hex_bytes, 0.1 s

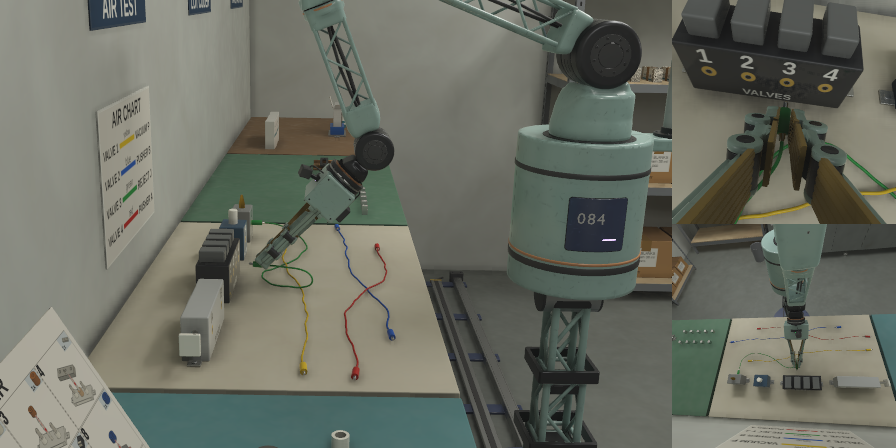R -143 568 1720, -68 73 0, -1 0 100, 11. Base. Camera 1484, 0 27 96, 100 -2 0

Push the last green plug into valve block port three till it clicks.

82A7FD831800800800FFF800800800
